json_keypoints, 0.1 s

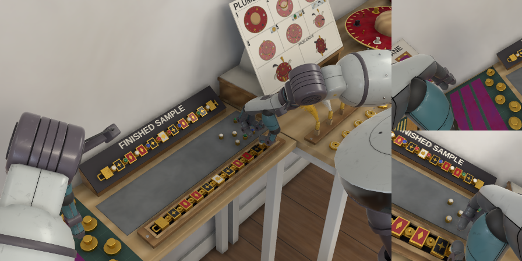R 660 -299 812, 0 11 -99, 100 -4 0, 10, tips 24 37 132, 26 80 135, 9 54 93. L 640 322 1080, 0 0 -100, -100 0 0, 119, tips 22 14 152, 30 -130 154, 6 -130 154. Base. Camera 72 514 1689, 55 -53 -64, -72 -69 -5
{"right": {"points": [659.7, -311.7, 931.8, 645.1, -297.9, 812.5, 675.4, -299.2, 812.5], "thumb": [23.9, 36.7, 131.5], "index": [25.9, 80.5, 135.0], "middle": [8.8, 54.3, 92.7]}, "left": {"points": [640.0, 321.9, 1199.7, 570.6, 321.9, 1079.6, 709.6, 321.9, 1079.8], "thumb": [21.5, 13.6, 151.9], "index": [29.9, -129.6, 153.6], "middle": [5.8, -130.1, 154.5]}, "base": [0.0, 0.0, 0.000]}

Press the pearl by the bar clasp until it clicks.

{"right": {"points": [657.7, -312.8, 916.8, 642.7, -299.1, 797.5, 674.0, -300.4, 797.5], "thumb": [23.7, 35.9, 133.2], "index": [25.9, 80.3, 135.1], "middle": [8.8, 54.3, 92.8]}, "left": {"points": [641.4, 321.5, 1198.9, 571.9, 321.5, 1078.9, 710.9, 321.5, 1078.9]}, "base": [0.0, 0.1, 0.000]}
